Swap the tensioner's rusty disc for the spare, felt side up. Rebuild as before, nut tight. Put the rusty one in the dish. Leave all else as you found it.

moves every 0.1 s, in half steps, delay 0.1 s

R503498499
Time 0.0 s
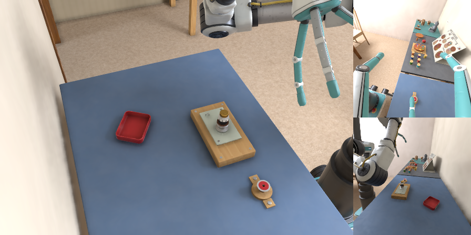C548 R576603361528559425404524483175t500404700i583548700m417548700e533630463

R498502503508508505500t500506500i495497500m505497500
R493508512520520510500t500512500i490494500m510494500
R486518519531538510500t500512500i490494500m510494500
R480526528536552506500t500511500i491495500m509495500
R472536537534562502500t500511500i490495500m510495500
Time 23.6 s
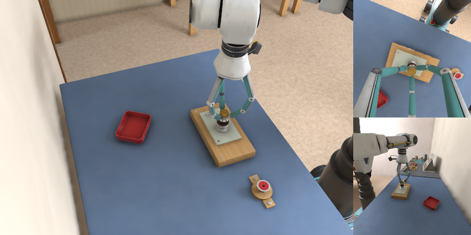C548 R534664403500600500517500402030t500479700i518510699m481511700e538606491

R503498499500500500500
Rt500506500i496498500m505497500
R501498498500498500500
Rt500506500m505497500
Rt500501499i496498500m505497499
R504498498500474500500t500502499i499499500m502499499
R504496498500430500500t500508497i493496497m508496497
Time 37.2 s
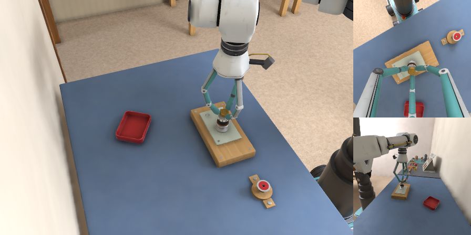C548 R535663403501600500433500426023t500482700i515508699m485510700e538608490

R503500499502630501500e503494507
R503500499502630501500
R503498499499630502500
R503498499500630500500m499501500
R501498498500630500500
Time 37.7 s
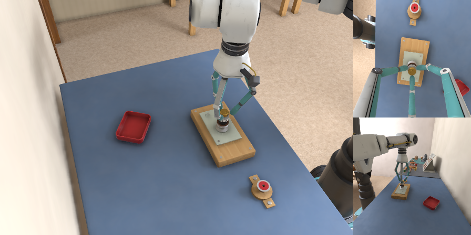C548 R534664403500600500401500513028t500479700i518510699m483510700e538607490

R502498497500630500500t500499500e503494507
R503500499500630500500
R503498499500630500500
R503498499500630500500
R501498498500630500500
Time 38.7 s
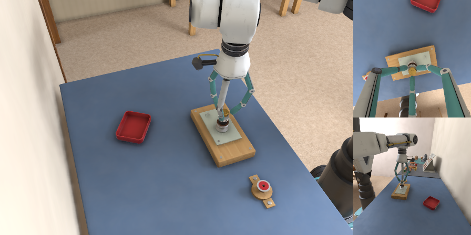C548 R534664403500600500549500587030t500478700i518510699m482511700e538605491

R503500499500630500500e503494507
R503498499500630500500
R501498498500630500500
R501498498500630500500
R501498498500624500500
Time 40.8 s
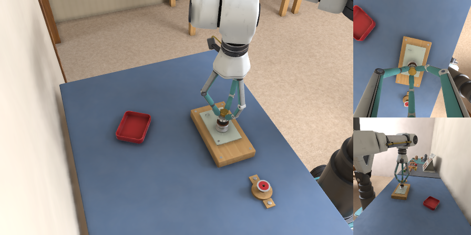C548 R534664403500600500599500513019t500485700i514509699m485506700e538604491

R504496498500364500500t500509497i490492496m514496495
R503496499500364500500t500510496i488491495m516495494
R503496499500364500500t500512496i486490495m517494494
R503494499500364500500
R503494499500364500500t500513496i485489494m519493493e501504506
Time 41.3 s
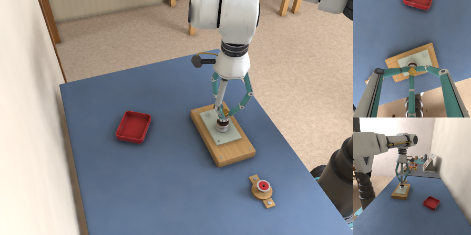C548 R534664403500600500541500591018t500485699i514509699m486507700e538605491

R503494499499364502500i484489493m520492492
R503494499499364502500
R501494498499364502500
R501494498500364500500m520493492
R501494498500364500500e502502504
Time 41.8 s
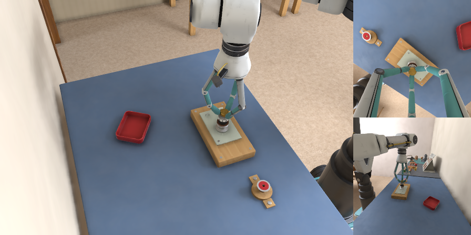C548 R535664403500600500444500583018t500485699i513509699m486507699e538606491

R501494498500364500500
R501494498500364500500
R501494498500364500500
R501494498500364500500
R502496497500372500500
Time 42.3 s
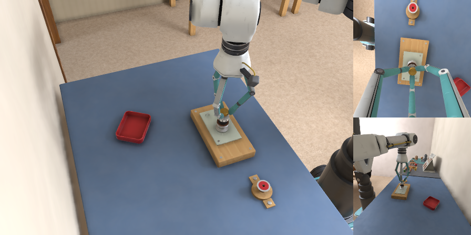C548 R534663404500600500400500496018t500485699i515508699m487508699e538607491

R502496497500410500500e501502503
R504498498500452500500
hold
R503498499i481491493m517490493
hold
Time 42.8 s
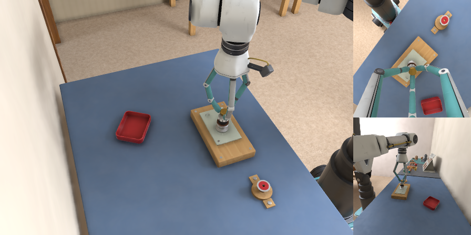C548 R534663403500600500414500448018t500486699i515508699m488508699e538607490

hold
hold
R503494499
R498488499
R481476500
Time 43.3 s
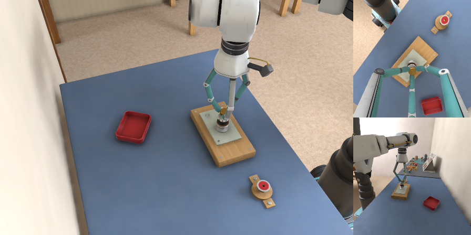C548 R534663404500600500414500449018t500486699i514509699m487507699e538607490

R457470501
R427486504
R405512505
R397542506
R400564506
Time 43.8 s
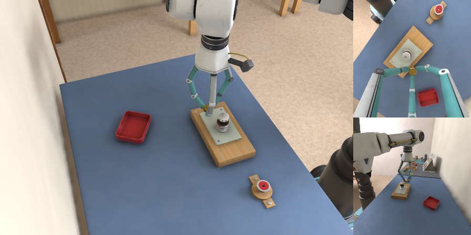C548 R521661404501600500414500449018t500486699i514509699m487508699e538607490

R414582505
R431592504
R456588503
R477576500e503530502
R491552499e502514501
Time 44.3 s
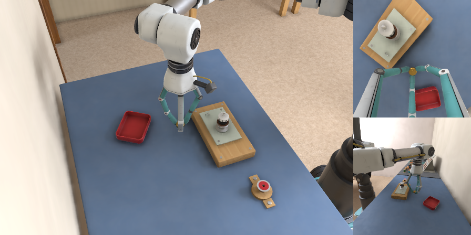C548 R504681406501600500414501449018t500486699i514509699m487508699e537615488

R499532497e502510501
R501516498
R503508499
R503504499
R504502498
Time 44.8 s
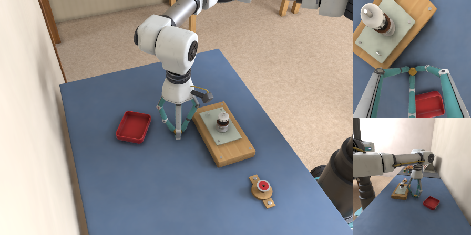C548 R504686405500600500414500449018t500486699i514509699m487508699e537617488

hold
hold
R503498499
hold
hold
Rt500506498i490495497m509496497
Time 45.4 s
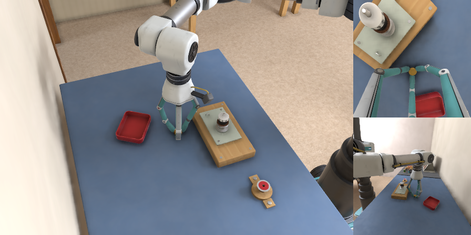C548 R504687405500600500414500449018t500486699i514509699m487508699e537617488

Rt500499500i500500501m500500501
Ri501500500m499500500
Rt500499500i501501500m499501500
Rt500498500i502501499m499501499
Rt500497500i502501500m498501500
Rt500491500i508504500m492505500
Rt500490500
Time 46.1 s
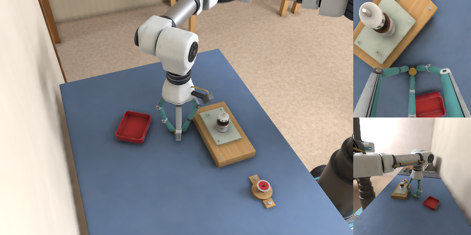C548 R504687405500600500414500449028t500480699i518511699m483510699e537617488

Rt500493500i507503500m492505500
Ri503501500m495503500
R503490499i501500500m496502500
R503480499m499500500
R506460499i499499500m501499500
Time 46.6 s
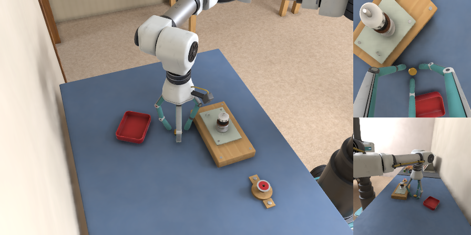C548 R504686406500600500414500449044t500473699i524514699m475515699e537617488

R511438497
R524416496m502499500
R543400496
R565400494
R586408495
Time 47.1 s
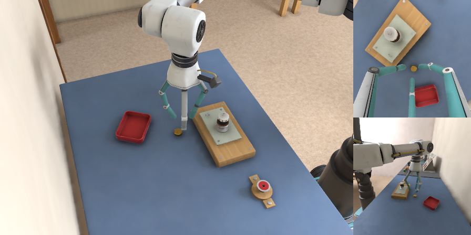C548 R508671405500600499414500449041t500473699i524513699m477513699e537611488

R601426493
R614448491
R607476491
R584508494
R554530496
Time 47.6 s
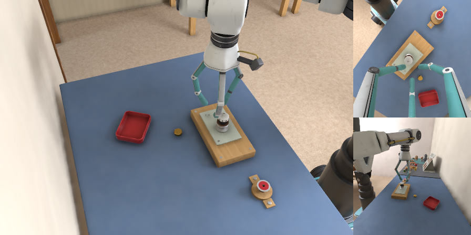C548 R530659404499600500414499449041t500473699i524513699m477513699e538606490

R527540498
R511538497e504514509
R504528498
R501520498
R501510498
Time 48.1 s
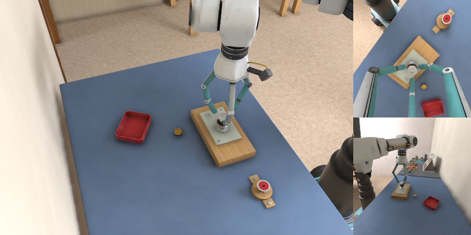C548 R535667404500600500414500449041t500473699i524513699m477513699e538609491

R503506499
R503502499
hold
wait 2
Rt500505500i496498500m504498500
hold
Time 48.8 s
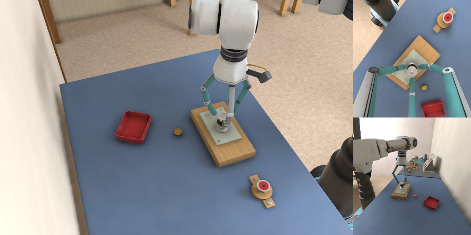C548 R534668404500600500414500449041t500473699i524513699m477513699e538609491

Rt500505500i496498500
Rt500505500i496498500m503498500
Rt500505500i496498500m503498500
Rt500505500i496498500m503498500
Rt500499500i496498500m503498500
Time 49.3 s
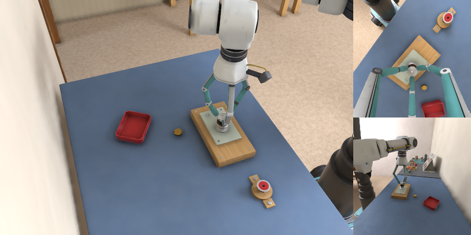C548 R534668404500600500414500449027t500481699i517510699m482510699e538609491

Rt500502499i498499499m501499499
Rt500506498i493496498m507496498
Rt500511497i489493496m512494496
Rt500512496i487492495m514493495
Rm513493496
